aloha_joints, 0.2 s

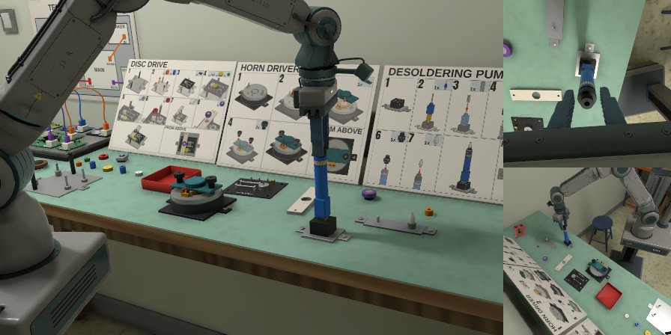R joints 76 36 18 81 -11 65 -137, 312 -522 185, 0 0 -100, -99 17 0, 35. Torso joints 532. Base. Camera -769 -611 518, 93 19 -32, 18 -98 -8
[1.321, 0.623, 0.309, 1.408, -0.193, 1.142, -2.391, 0.31, 0.532, 0.000, 0.000, 0.000]

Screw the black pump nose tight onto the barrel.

[1.391, 0.636, 0.420, 1.410, -0.263, 1.151, -2.839, 0.31, 0.532, 0.000, 0.000, 0.000]
